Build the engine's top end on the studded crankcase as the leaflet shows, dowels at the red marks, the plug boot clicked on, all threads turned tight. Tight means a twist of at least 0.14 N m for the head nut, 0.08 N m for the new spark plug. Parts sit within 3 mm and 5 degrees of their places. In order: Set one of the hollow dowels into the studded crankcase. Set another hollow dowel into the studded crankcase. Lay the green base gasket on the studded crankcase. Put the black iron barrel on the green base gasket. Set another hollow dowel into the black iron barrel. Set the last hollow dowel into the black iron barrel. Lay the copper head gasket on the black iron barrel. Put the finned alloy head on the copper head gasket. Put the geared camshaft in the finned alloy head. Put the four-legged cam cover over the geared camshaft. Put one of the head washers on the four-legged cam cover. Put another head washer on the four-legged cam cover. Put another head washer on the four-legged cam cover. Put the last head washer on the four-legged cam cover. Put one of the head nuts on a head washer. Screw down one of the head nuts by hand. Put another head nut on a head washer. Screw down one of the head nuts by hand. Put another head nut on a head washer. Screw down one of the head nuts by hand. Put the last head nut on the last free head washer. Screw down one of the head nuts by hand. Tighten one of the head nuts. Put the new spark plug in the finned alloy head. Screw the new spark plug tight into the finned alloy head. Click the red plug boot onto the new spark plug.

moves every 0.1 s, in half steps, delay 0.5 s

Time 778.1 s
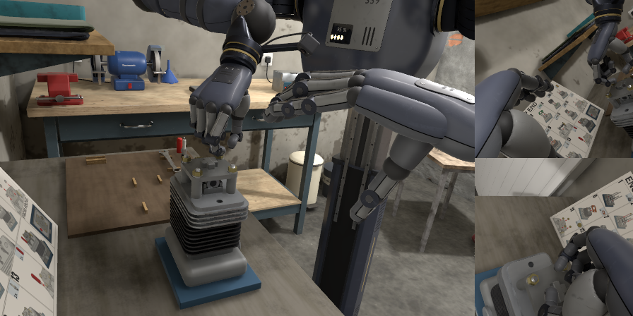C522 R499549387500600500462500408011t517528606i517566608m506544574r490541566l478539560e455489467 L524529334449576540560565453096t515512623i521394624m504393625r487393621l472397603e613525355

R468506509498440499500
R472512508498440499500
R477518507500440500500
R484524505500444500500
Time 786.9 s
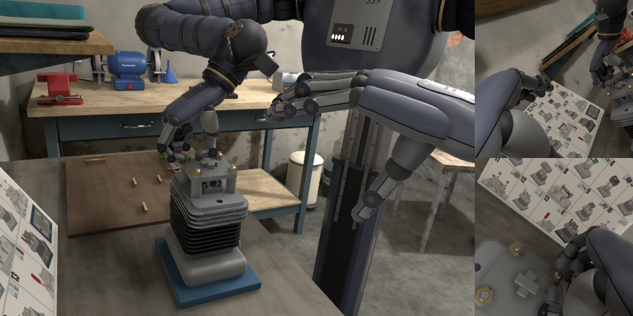C522 R486557393503600496411501454008t517530606i518563607m507543574r490540566l479539559e456507471 L524529333449576540560565453096t515512623i521394624m504393625r487393621l472397603e613524355

R493502496506408506500i496507502
R500500494505408504500i500496499
R501496496501416503500i501493498
R501494496498424499500i501492498e496472507
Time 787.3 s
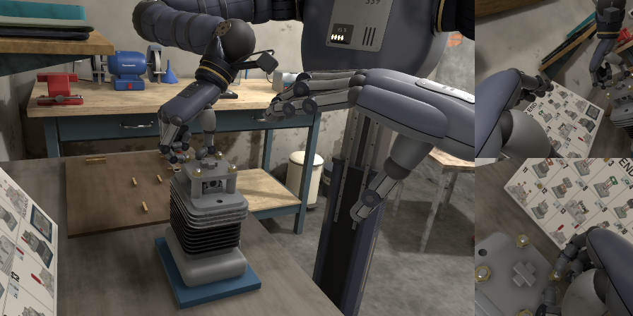C522 R485557393503600496429500429011t519527607i518563607m507543574r490540566l479539559e453505478 L524529334449576540560565453096t515512623i521394624m504393625r487393621l472397603e613525355

R507496498498438499500i502492497
R513496500498456499500i501493497
R516498503500474500500t500502500i502492498
Ri501492498
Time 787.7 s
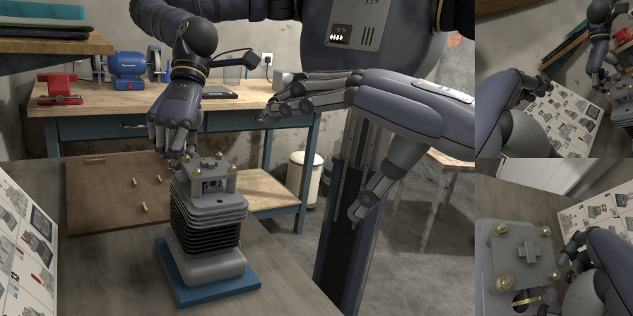C522 R483558393500600501488501401015t518528607i516572610m507543574r490540566l479539559e449499488 L523529334449576540560565453096t515512623i521394624m504393625r487393621l472397603e613525355

hold
Rt499502500i501492498
Rt500502500
Rt500497500i502491498
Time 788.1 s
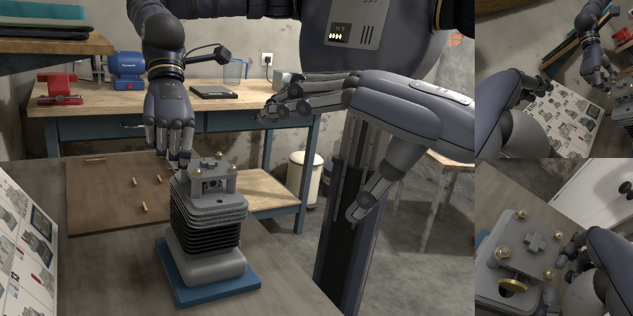C522 R481557392499600500531500405013t518528607i517569610m507543574r490540566l479539559e448495489 L523529333449576540560564453096t515512623i521394624m504393625r487393621l472397603e613524355

hold
Ri502490497
hold
Ri502490497
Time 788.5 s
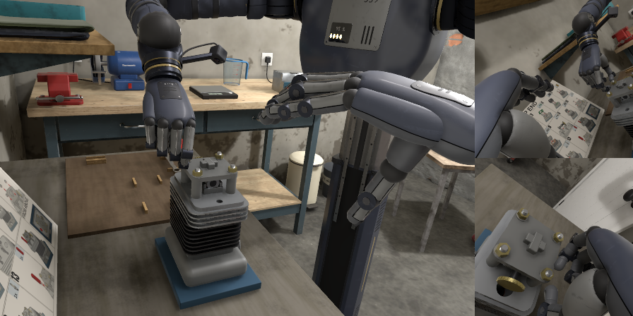C522 R481557391499600500535500406010t517531607i517567611m507543574r490540566l479539559e449495488 L523529333449576540560565453096t515512623i521394624m504393625r487393621l472397603e613524355

Rt500505498i502491494m500500499
Rt501512495i504484490m500500497r500500497l500500498
Rt502518492i505477485
Rt502517492i505476484m500500497r500500497l501500497
Rt501511495i504481487m500500497r500500497
R522498511t503509497i503486492m500500497l501501498
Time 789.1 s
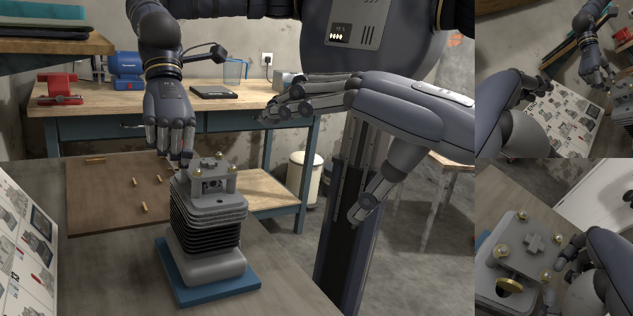C522 R481557391499600500535500406012t518528607i517566611m507543574r490540566l479539559e449495488 L523529333449576540560565453096t515512623i521394624m504393625r487393621l472397603e613524355

R521498513501504498500m500500497r500500497l500500498
R519500512501512498500t503508496i503485491m500500497r500500497l500500498
R517500512500524500500t503508495i503484491m500500497l500500498
R515502513500536500500t502505498i502487494m500500497r499501497l500501498
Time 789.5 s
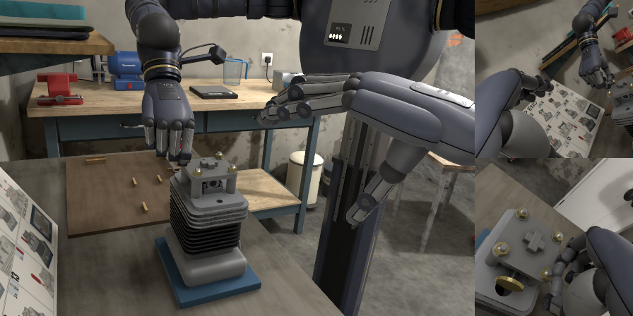C522 R481558391499600500535500406000t517541601i519554605m507543571r491540563l479539557e449495488 L523530333449576540560565453096t515512623i521394624m504393625r487393621l472397603e613524355

R515502513500542500500t502501500i502491496m500500497l500501498e499502502
R513502512500542500500t502499501i501493497l500501498
R515504513500534500500t501497501i500495498m500501498r500501499
R515504511500524500500t501496502i499496498r500502499l500501499
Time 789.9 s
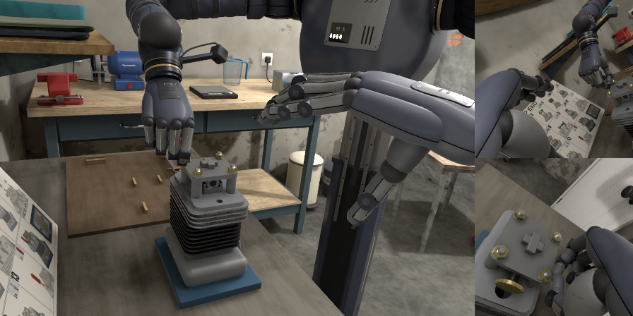C522 R481557391500600500530500405000t517544602i519554606m507543567r491540560l479540554e449495489 L523529333449576540560565453096t515512623i521394624m504393625r487393621l472397603e613524355

R514504509502512501500i499497499m500501501r500502500l500500501
Rt502495503i500498499m500500503r500500502
Rt502495503i500498499m500499504r500499503l501499503
Rm500499504r500499504l501499503
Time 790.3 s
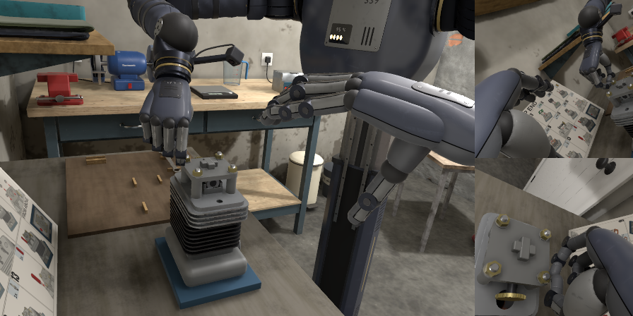C522 R481557391500600500501500400000t517543603i521554608m507544564r490541557l478541552e448495489 L523530333449576540560565453096t515512623i521394624m504393625r487393621l472397603e613525355

Rt502495503i500498499m500500504r500500502l500500502
Rt502494503i500500499m500500502r500500502l500500502
Rt502491504i499506500m499501503r500499503l501499503
Rt503490504i499510500m499501503r500498504l501499504
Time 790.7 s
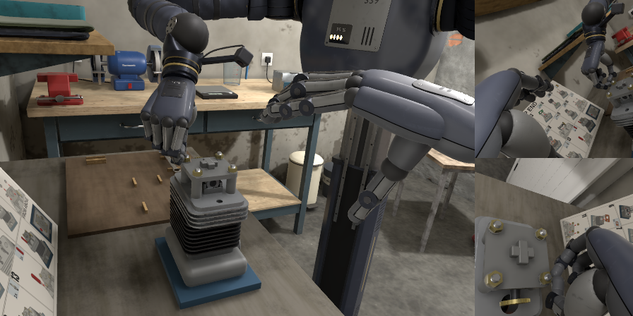C522 R481557392499600501489500401000t516542603i519554608m507544564r490542557l478541552e449496488 L523529333449576540560565453096t515512623i521394624m504393625r487393621l472397603e613525355

Rt502491503i499510501m500501503l501499503
Rt501495501i499508501m500500502r500500502l500500502
Rt500498499m500500502r500500502
Rm500499502l500500501
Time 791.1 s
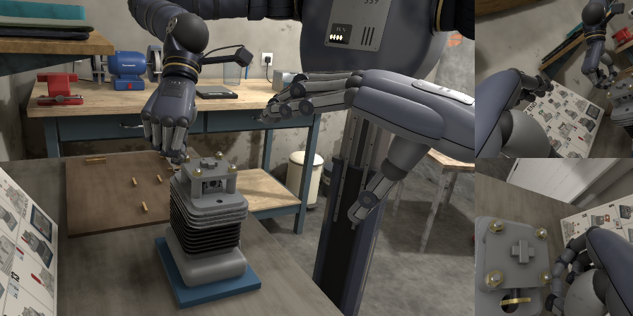C522 R481557392499600501489501401000t515539604i519555608m507544569r490541561l478541555e449496488 L523529333449576540560565453096t515512623i521394624m504393625r487393621l472397603e613525355

Rr500500501
hold
hold
R500500500498522499500t500501500i500499500
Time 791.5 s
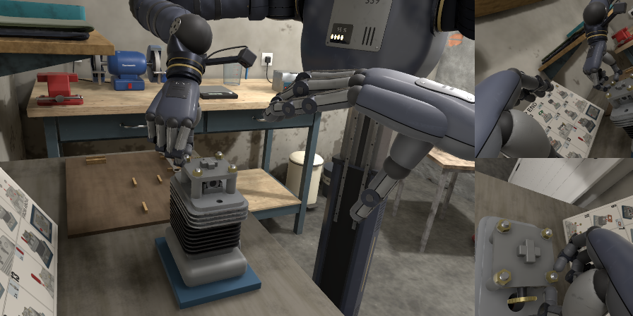C522 R483557393500600501490501401010t518529608i518564608m506545572r490540564l479539559e449496488 L524529334449576540560565453096t515512623i521394624m504393625r487393621l472397603e613525355

R502500501498544499500t500504499i500497499m500500499r500501498l500500499
R504498501500550500500t500506498i501494498m500500497r500500497l500500497
R504498499500546500500t500503500i500497500m500500501r500500501l500499500
R503498499500530500500t500502501i500496501r500500502l500500501e505500478
Ri500497501m500500502
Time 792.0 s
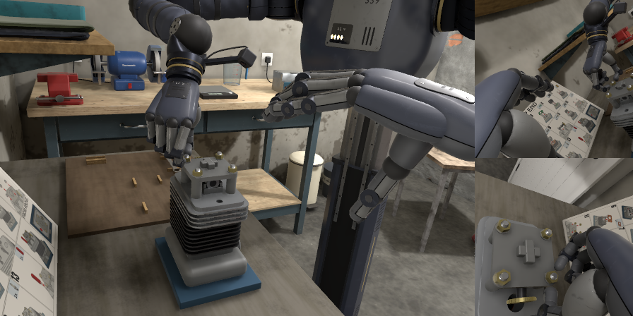C522 R483557393499600501490501401012t518528606i518566607m506544574r490540566l479539560e449496488 L524529334449576540560565453096t515512623i521394624m504393625r487393621l472397603e613525355

Rt500502500i501496500
Rt500498500i500499500
Rt501504497i501495497m500500499r500500499l500500499
Rt501512493i502489493m500500497r500500497l501500497
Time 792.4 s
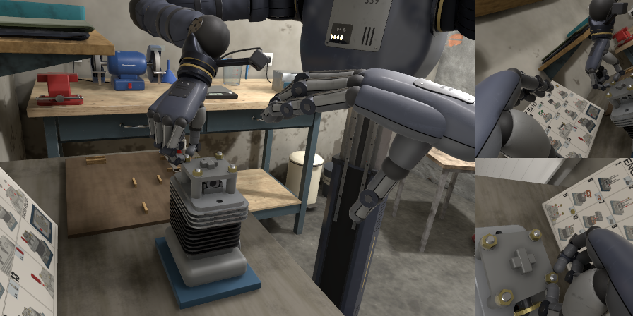C522 R483557393500600500461500408006t518533605i518562606m506544572r490540564l479539558e450500484 L523529334449576540560565453096t515512623i521394624m504393625r487393621l472397603e613525355

Rt502519489i504483489
R500500500500502500500t502517490m500500497r500500497l501501497
R499500502500508500500t502519489i504482489m500500497r500500497l501500498
R499500502500516500500m500500497r500500497l500500498
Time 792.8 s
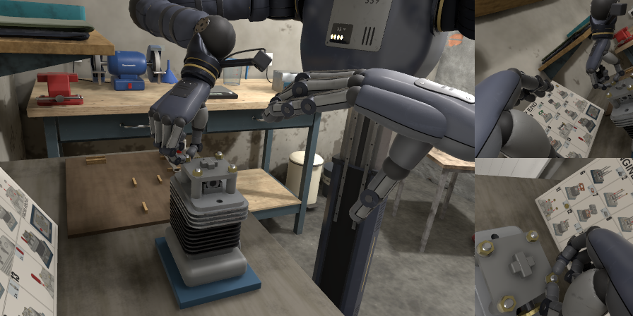C522 R483557393500600500453500412004t518533606i518559608m506543574r490540566l478539560e450499482 L523529334449576540560565453096t515512623i521394624m504393625r487393621l472397603e613524355

R499500504500528500500m500500497r500500497l500500498
R496502505500538500500m500500497r500500497l500500498
R496502505500544500500
R498502506502544501500t503518489m500500497r500501497l500501498
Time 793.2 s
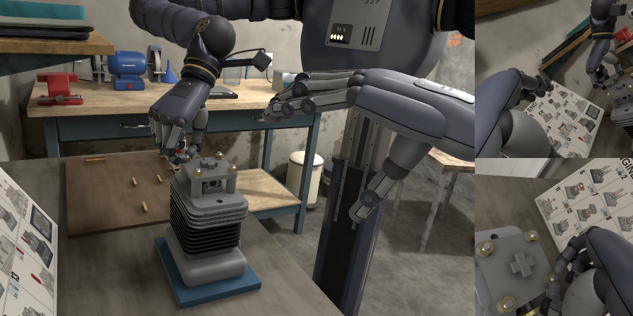C522 R483557393500600500452500412001t518535606i518558607m507544571r490540563l479540556e450499482 L524529334449576540560565453096t515512623i521394624m504393625r487393621l472397603e613524355

R499502504502534501500
R499502504500522500500t504517489i504483489m500501497
R499502504500512500500t504517490r499501499l500501499
Rt504516490i504484490
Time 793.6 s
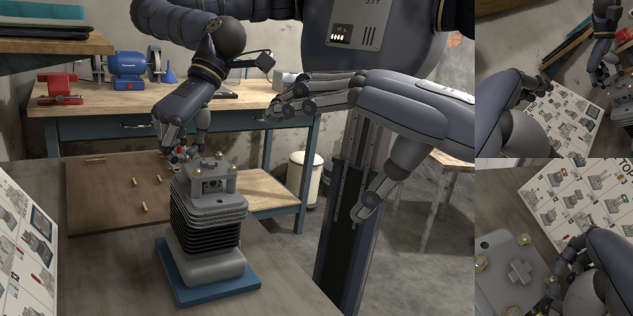C522 R483557393500600500434500425001t517535606i518559608m507544567r491540559l479540554e452501479 L524529333449576540560565453096t515512623i521394624m504393625r487393621l472397603e613524355

Rr499501499l500501499
hold
Rt502512493i502488493r500501500
Rt501504498i501496498
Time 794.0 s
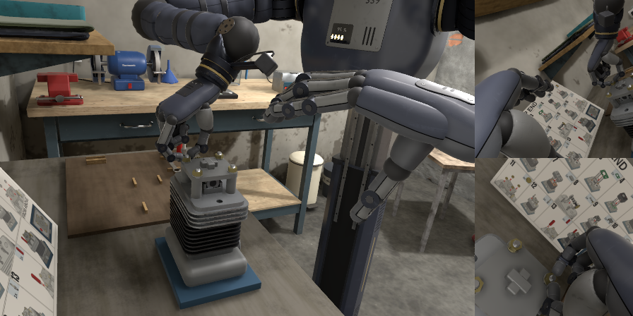C522 R483557393500600500419500442002t517535606i518559608m507544564r491541557l479541552e454504473 L524529333449576540560565453096t515512623i521394624m504393625r487393621l472397603e613524355

Rt500499500i500501500r500499500
Rt500498500i500502500r500499500
R500502500t500496501i500504500
Rt500495500i500505500
Rt500496500i499505500m500499505r500499502l500499501
Rt500497500m500498507r500499506l501498505
Rm500499508r500499505l500498504
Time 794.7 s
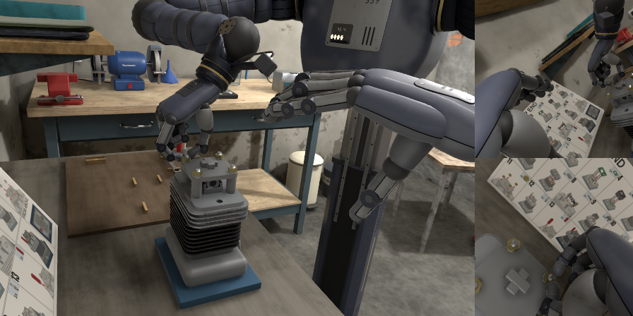C522 R483557394500600500418500443002t517534606i518559608m507545563r490542556l478542551e454504473 L524529334449576540560565453096t515512623i521394624m504393625r487393621l472397603e613524355

Rm500500506l500500504
Rr500500502l500499504
Rm500501502r500500502l501499504
Rr500500502
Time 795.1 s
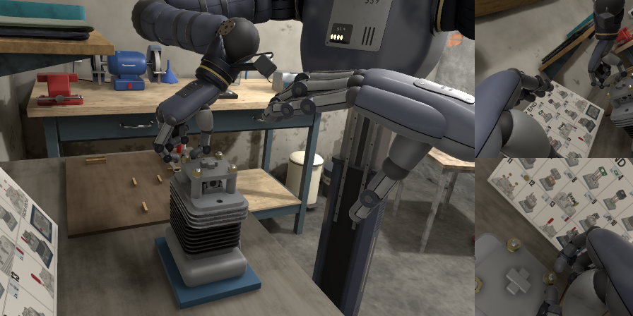C522 R483557394500600500418500443009t517530606i518564608m507544564r490541557l478542551e454504473 L523529334449576540560565453096t515512623i521394624m504393625r487393621l472397603e613525355

R500496500m500500501r500500502
R500484500500496500500r500500502
R502470501500490500500r500500502e492476506
R504470501500476500500
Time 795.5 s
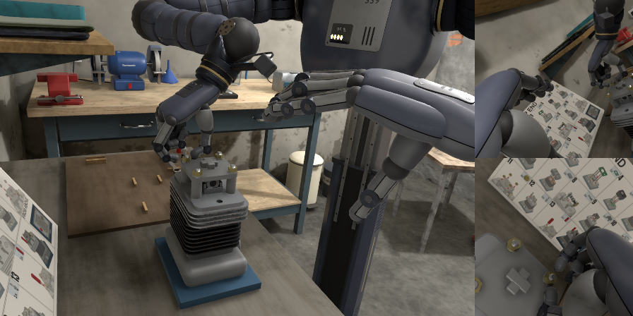C522 R483557394500600500418500442011t517528607i517565608m507543573r490540562l478539557e454504473 L523529334449576540560565453096t515512623i521394624m504393625r487393621l472397603e613524355

R506476502500460500500
R507478504500448500500
R507476504500442500500
R508478502500438500500
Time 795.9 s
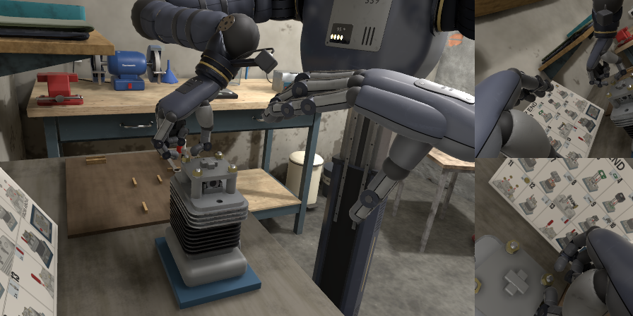C522 R483555393500600500419500441011t517528607i517566608m507543574r490540565l479539559e454503473 L524529334449576540560565453096t515512623i521394624m504393625r487393621l472397603e613524355

R510482503500436500500e487476542
R511486504500438500500e488474538
R513490504501438498500
R513494504501438498500
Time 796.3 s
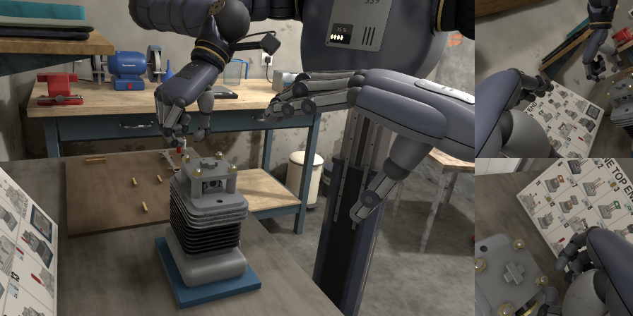C522 R485549394500600500442500418011t517528607i517566608m507543574r490540566l479539559e451498479 L524529334449576540560565453096t515512623i521394624m504393625r487393621l472397603e613525355

R513496504499438497500
R513498504498438499500
R513500504500436500500
R513502504500436500500
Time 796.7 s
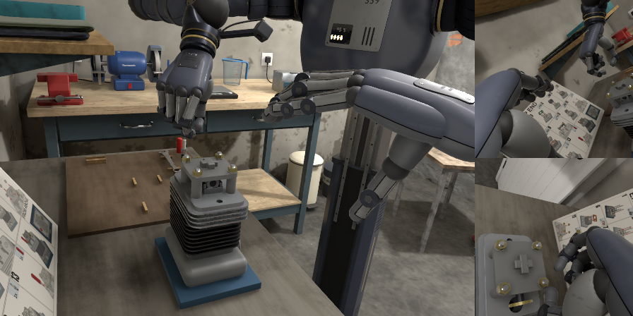C522 R487546394499600501486500401011t517528607i517566608m507543574r490540566l479539559e449493487 L524529334449576540560565453096t515512623i521394624m504393625r487393621l472397603e613525355

R515502505500438500500
R515504505500438500500
R513506504501436498500
R511508505501436498500
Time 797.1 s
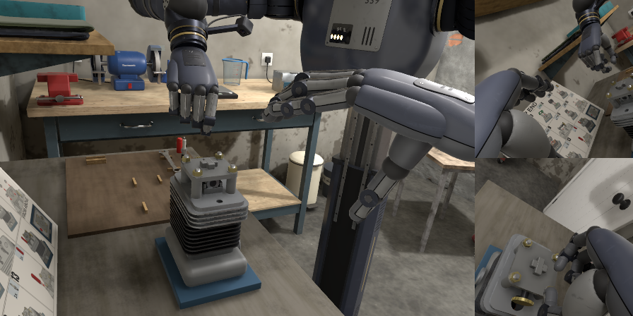C522 R490545395499600500532500405011t517528607i517566608m507543574r490540566l479539559e448492490 L523529334449576540560565453096t515512623i521394624m504393625r487393621l472397603e613525355

R511510505500436500500e512510456
R510512503500438500500
R510512503500438500500
R508514502500438500500
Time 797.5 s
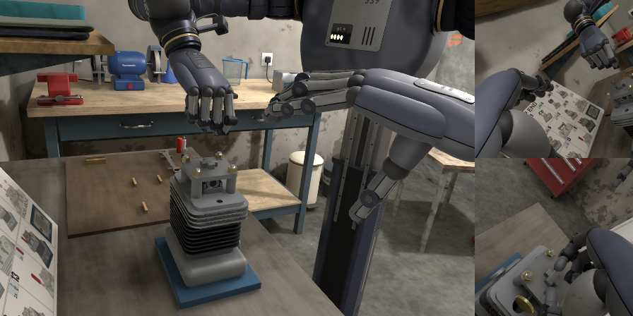C522 R493546396500600500572500431011t517528607i517566608m507543574r490540566l479539559e449494487 L524529334449576540560565453096t515512623i521394624m504393625r487393621l472397603e613525355

R508516502499436502500
R506516502499438502500e525504447
R506516502502440501500e526500450
R506516502502446501500e525500453
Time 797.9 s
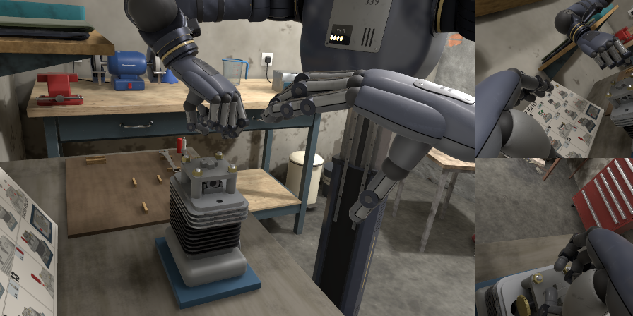C522 R495548397500600500596500471011t517528607i517566608m507543574r490540566l479539559e451497478 L523529334449576540560565453096t515512623i521394624m504393625r487393621l472397603e613525355

R504516501500456500500e520500462
R502520501500474500500e513504479
R499526502500490500500e509514490
R499518502e505512497
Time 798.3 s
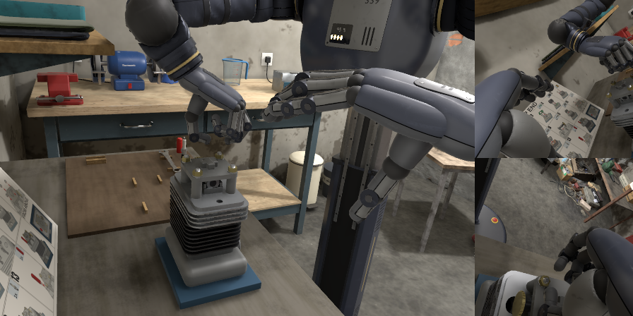C522 R497551398500600500598500518011t517528607i517566608m507543574r490540566l479539559e456500467 L523529333449576540560565453096t515512623i521394624m504393625r487393621l472397603e613525355

R500506500499500502500e501500498
hold
hold
R500498500500498500500t500501500
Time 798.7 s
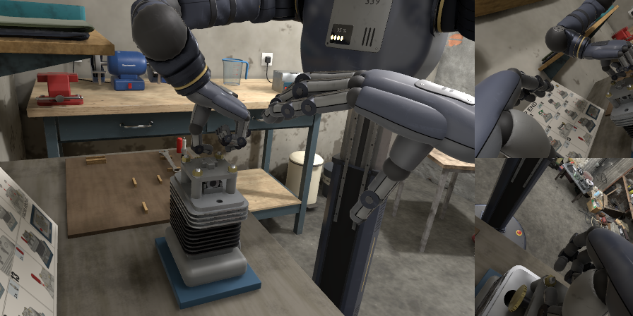C522 R498555398500600500590500543011t517528607i517566608m507543574r490540566l479539559e460500459 L524529333449576540560565453096t515512623i521394624m504393625r487393621l472397603e613525355

R500498500
R500498500500496500500
R500498500500496500500t500504500i500496500
Rt500504500i500495500
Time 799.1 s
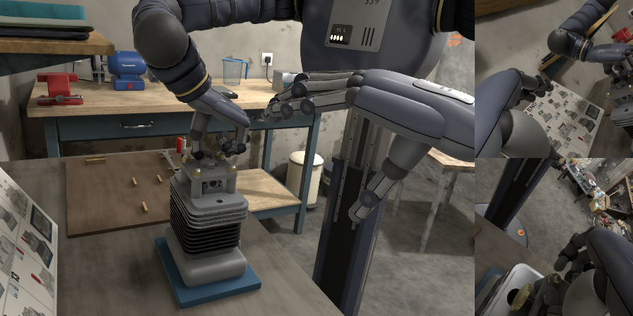C522 R498557398500600500590500545011t517528607i517566608m507543574r490540566l479539559e461501459 L523529334449576540560565453096t515512623i521394624m504393625r487393621l472397603e613525355

Rt500504500
Ri501495500
Ri501495500
Rt500502500i500499500
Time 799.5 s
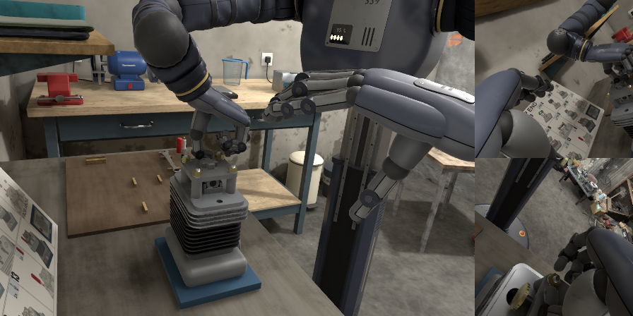C522 R498557398500600500589500546010t517529607i517566608m507543574r490540566l479539559e461501458 L523529334449576540560565453096t515512623i521394624m504393625r487393621l472397603e613525355

Rt500503500i500501500
Rt500499499i500498499
Rt501506496i502490496m500500499r500500499l500500499
Rt502513491i503483490m500500497r500500497l500500497
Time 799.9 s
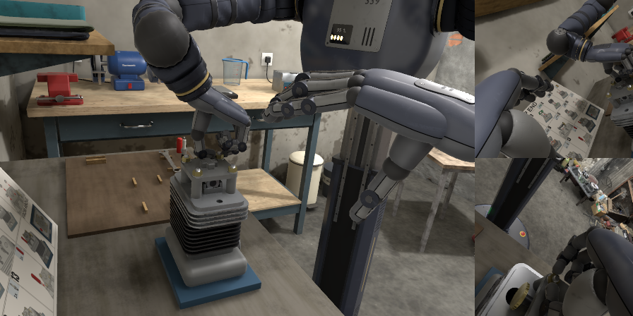C522 R498557398500600500588500547003t517534607i518560608m507543574r490540566l479539559e461501458 L524529334449576540560565453096t515512623i521394624m504393625r487393621l472397603e613525355

Rt502518489i504480487l501500497
R498500499500508500500t502518489m500500497r500500497l501501497
R499500497500516500500m500500497r500500497l501501497
R499500496500528500500m500500497
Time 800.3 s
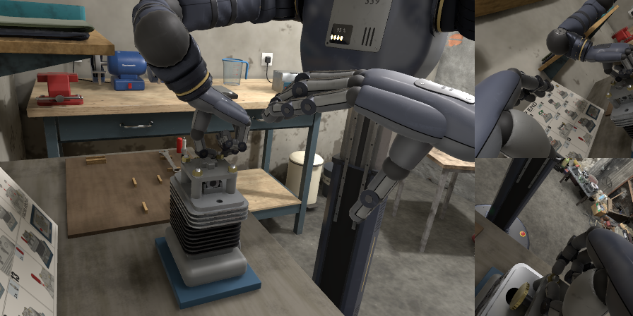C522 R498557398500600500588500547002t517534606i518560608m507543574r490540566l479539559e461501458 L524529334449576540560565453096t515512623i521394624m504393625r487393621l472397603e613525355

R498502493500540500500t502516490i503482488m500500497r500500497l500500498
R498502493498544499500t503515491m500500497r500501497l500500498
R498502493498544499500i503483489m500500497
R499502491500536500500m500500497r500501498l500501498
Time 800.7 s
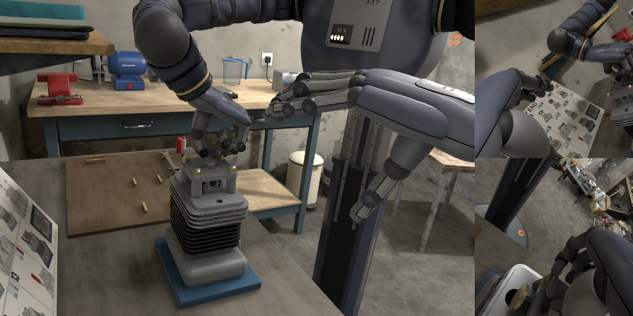C522 R498557398500600500589500545001t518535606i519559609m507543571r490540563l479539556e461501458 L524529333449576540560565453096t515512623i521394624m504393625r487393621l472397603e613525355

R497502491500524500500t505515492i502484490e492498518
R497502491498514499500t506515492m500501498r500501499e495496509
Rr499501499l500501499e497496503
Rt506514492m500501499
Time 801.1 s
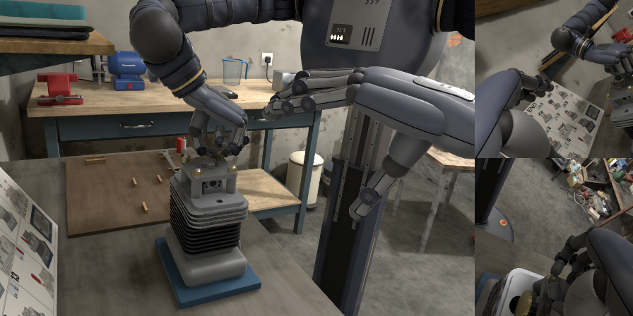C522 R498557398500600500598500517001t515535606i519559609m507543566r490540559l479540553e458503464 L524529334449576540560565453096t515512623i521394624m504393625r487393621l472397603e613525355

R498502493500502500500t506514492i501485490r499501499
Rt505511495i501488493
Rt502504498i500496498
R498502493t499499500i499501500r500499500
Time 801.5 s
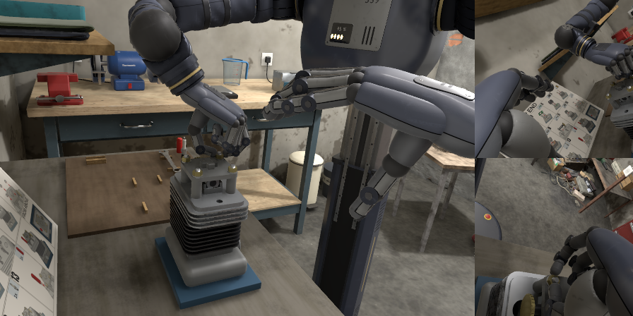C522 R498556398500600500600500503002t514535606i520559609m507544564r490541557l478541551e456503469 L524529334449576540560565453096t515512623i521394624m504393625r487393621l472397603e613524355

Rt498497500i498502500
Rt498495502i499503500
Rt500495501i500504500
Rt501496500i499507500m500499505r500500503l500500503
Rt502498499i498505499m500500506r500499504l500499503
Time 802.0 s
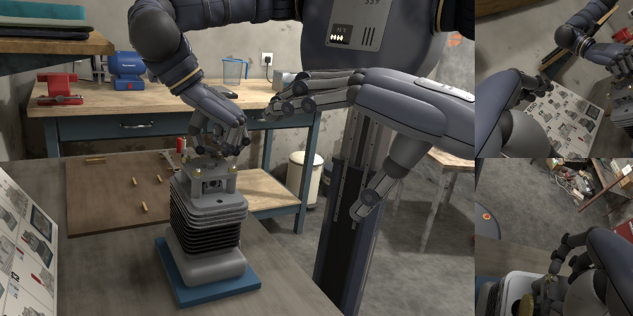C522 R498556397500600500600500503002t516535606i522558609m507545563r490542556l478542551e456502469 L524529334449576540560565453096t515512623i521394624m504393625r487393621l472397603e613525355

Ri498502499m500500506r500499507l501498506
Rt502500500i498499499m500500506l501499503
Rm500499505r500500504
Rl500500502
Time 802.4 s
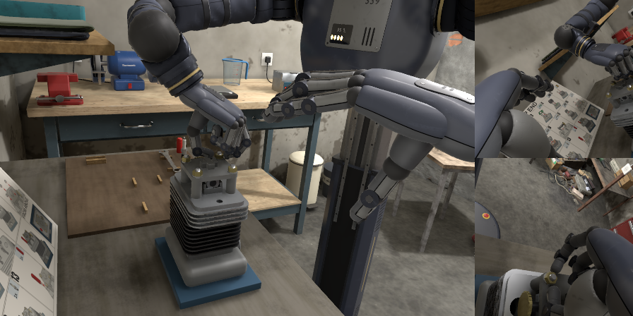C522 R498557397500600500600500502008t514530607i520562609m507545563r490541556l478542551e456502468 L524529333449576540560565453096t515512623i521394624m504393625r487393621l472397603e613525355

Rr500500502
hold
Rl500500501
R500496500m499500501
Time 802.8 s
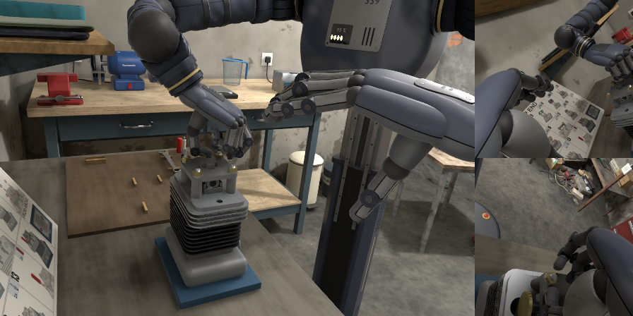C522 R498557397500600500600500502012t516528606i518566608m507544570r490540563l479540556e456502468 L524529334449576540560565453096t515512623i521394624m504393625r487393621l472397603e613525355

R498482499500498500500l501500501
R497466497500494500500
R496462486500484500500
R493468477500474500500t500499500l500499501
R487480462500466500500
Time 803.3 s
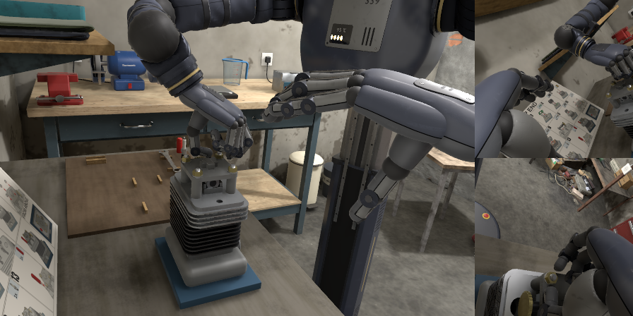C522 R498557397500600500600500502011t517529606i517566608m507543573r490540565l478540558e456502468 L524529334449576540560565453096t515512623i521394624m504393625r487393621l472397603e613525355

R482492450500462500500
R479502445502460501500
R479508445501458503500
R484520457499460502500
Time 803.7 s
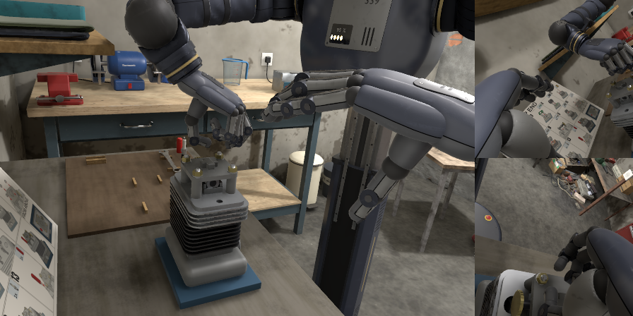C522 R497551396500600500600500508011t517529606i517566608m506543574r490540566l479540559e456500466 L523529334449576540560565453096t515512623i521394624m504393625r487393621l472397603e613525355

R490532472499466502500
R495538488499478502500
R497534497500490500500
R498520499
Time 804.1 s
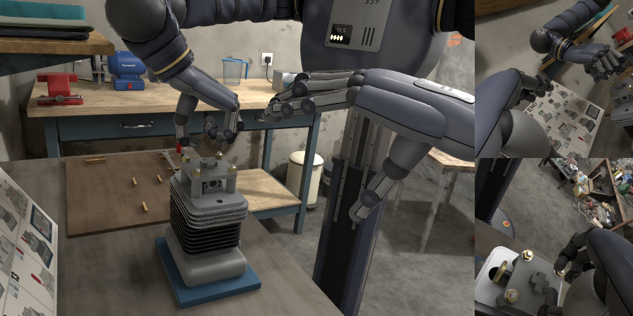C522 R493549386500600500594499535012t517528606i517566608m506543574r490540566l479539560e465498451 L523529334449576540560565453096t515512623i521394624m504393625r487393621l472397603e613525355

R500506500
R500500500499500502500
hold
Rt500501500i500499500
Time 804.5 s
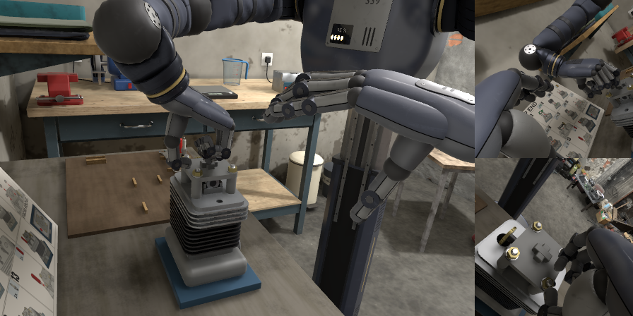C522 R491554379500600500583500556012t517528606i517566608m506543574r490540566l479539560e478498438 L524529333449576540560565453096t515512623i521394624m504393625r487393621l472397603e613525355

hold
hold
R500500500
Rt500504500i500496500
